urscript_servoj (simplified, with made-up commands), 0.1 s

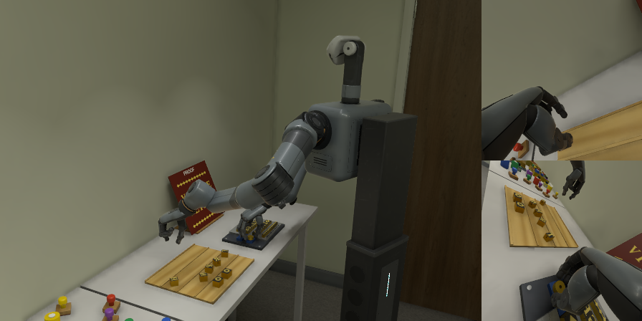R joints 70 18 -118 95 6 -31 86, 363 160 842, 1 1 -100, 42 91 2, 27, tips 16 25 123, 26 69 125, 6 69 125, -13 40 66. L joints -44 63 5 118 14 -45 73, 365 530 934, 3 1 -100, -79 -61 -4, 16, tips 16 -24 123, 25 -68 125, 6 -44 75, -13 -40 66. Torso joints 788. Base. Camera -853 1256 1613, 73 -62 -27, -64 -77 2
right: servoj([1.2269, 0.3115, -2.0587, 1.6508, 0.0992, -0.5336, 1.4982])
right: rq_move(182)
right: set_thumb([0.016, 0.025, 0.123])
right: set_index([0.026, 0.069, 0.125])
right: set_middle([0.006, 0.069, 0.125])
right: set_ring([-0.013, 0.040, 0.066])
left: servoj([-0.7697, 1.0970, 0.0825, 2.0626, 0.2480, -0.7917, 1.2715])
left: rq_move(213)
left: set_thumb([0.016, -0.024, 0.123])
left: set_index([0.025, -0.068, 0.125])
left: set_middle([0.006, -0.044, 0.075])
left: set_ring([-0.013, -0.040, 0.066])
set_torso([0.788])
set_base([0.000, 0.000, 0.0000])

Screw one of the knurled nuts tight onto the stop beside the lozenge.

right: servoj([1.3720, 0.2589, -2.1677, 1.5034, 0.1239, -0.0393, 1.2640])
right: rq_move(198)
right: set_thumb([0.016, 0.029, 0.123])
right: set_index([0.026, 0.065, 0.125])
right: set_middle([0.006, 0.065, 0.125])
left: servoj([-0.7722, 1.0974, 0.0848, 2.0613, 0.2502, -0.7881, 1.2701])
left: rq_move(212)
left: set_index([0.025, -0.069, 0.125])
left: set_middle([0.006, -0.044, 0.074])
set_base([0.000, 0.000, -0.0004])
